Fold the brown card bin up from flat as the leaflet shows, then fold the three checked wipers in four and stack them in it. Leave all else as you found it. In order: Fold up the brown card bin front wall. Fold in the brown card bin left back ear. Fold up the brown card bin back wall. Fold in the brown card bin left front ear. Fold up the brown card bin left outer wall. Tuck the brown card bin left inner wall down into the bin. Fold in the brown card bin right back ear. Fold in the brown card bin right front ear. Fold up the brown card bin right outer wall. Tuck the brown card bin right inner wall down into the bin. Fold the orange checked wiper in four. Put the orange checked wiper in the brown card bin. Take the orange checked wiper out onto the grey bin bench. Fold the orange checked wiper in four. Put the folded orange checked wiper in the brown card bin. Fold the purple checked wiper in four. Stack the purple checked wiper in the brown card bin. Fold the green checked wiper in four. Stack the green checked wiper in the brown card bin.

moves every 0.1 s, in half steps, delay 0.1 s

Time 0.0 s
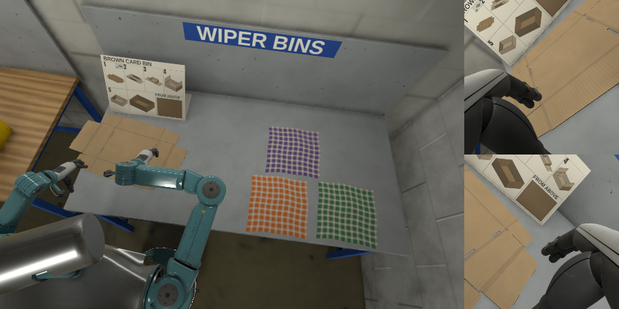C563 R425736353500600500521500598096t515488623i521606624m504606625e492692313 L343760350500600500478500402096t515512623i521394624m504394625e293749283

hold
B500504500
B500516500
B500530500
B500543500
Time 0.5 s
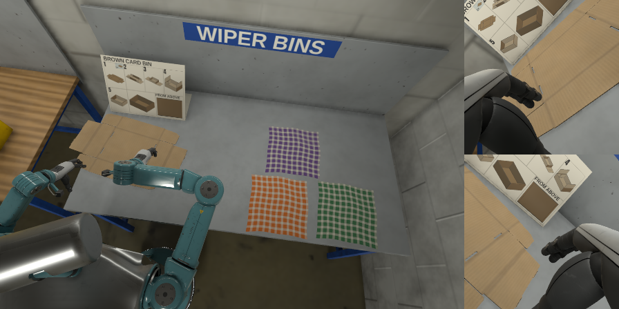C563 R419736355500600500521500598096t515488623i521606624m504606625e485692314 L337760351500600500478500402096t515512623i521394624m504394625e287749284

B500552501
B500557501
B500556500
B500551500
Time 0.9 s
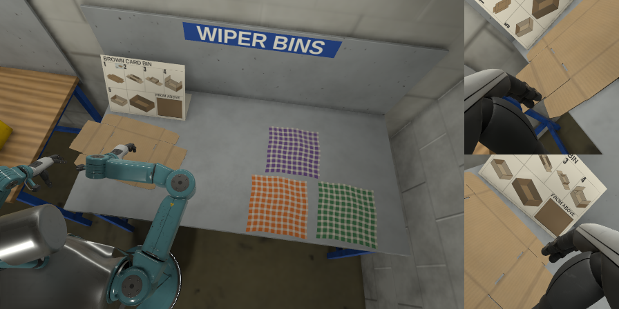C563 R395736360500600500521500598096t515488623i521606624m504606625e461692320 L313760356500600500478500402096t515512623i521394624m504394625e263749289

B500541500
B500529500
B500514500
hold
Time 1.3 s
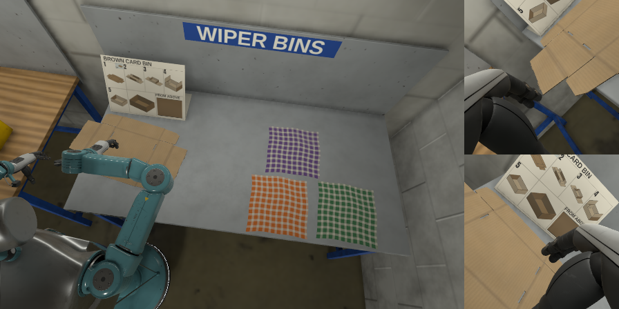C563 R381736363501600500521500598096t515488623i521606624m504606625e448692323 L299760359500600500478500402096t515512623i521394624m504394625e249749292

hold
hold
hold
hold
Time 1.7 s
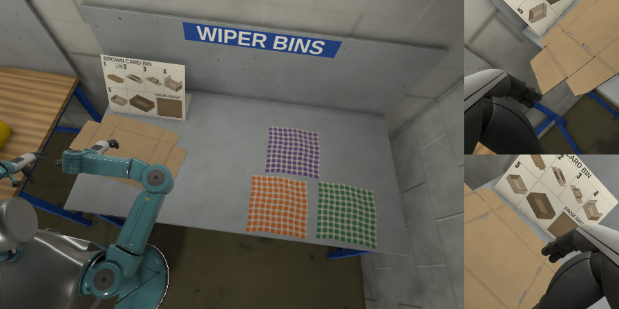C563 R382736363500600500521500598096t515488623i521606624m504606625e448692322 L300760359500600500479500402096t515512623i521394624m504394625e250749292

hold
hold
hold
R496504496496500504500
R488510489492500512500e504504498
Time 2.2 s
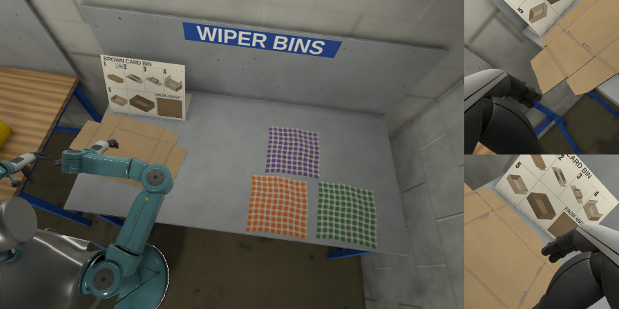C563 R382736363500600500521500598096t515488623i521606624m504606625e448692322 L300760359500600500478500402096t515512623i521394624m504394625e250749292

R479516484487502520500e507506498
R470520476480504528500e511510497
R463520469475506537500e511516497
R454516461468508544500e515518495
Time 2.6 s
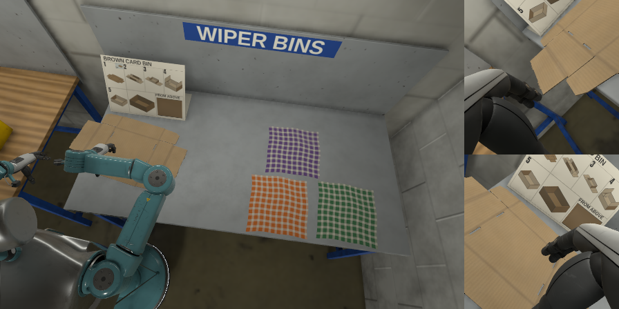C563 R376740358483598488522515596096t515488623i521606624m504606625e451695322 L300760359500600500479500402096t515512623i521394624m504394625e249749292

R447512455462512552500e519520493
R441500452455518559500e525522490
R437484451449524565500e526526489
R437466456443530569500e525528487
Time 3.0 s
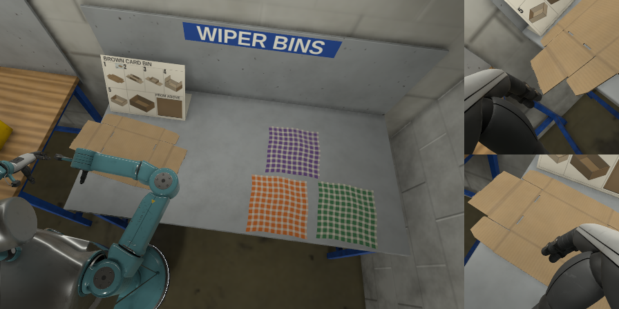C563 R362740347444575466518552584096t515488623i521606624m504606625e455699320 L300760359500600500478500402096t515512623i521394624m504394625e249749292

R440446465433536574500e526530486
R448426480425542577500e529532483
R462410503418548579500e530534481
R482400529412554580500e530536479
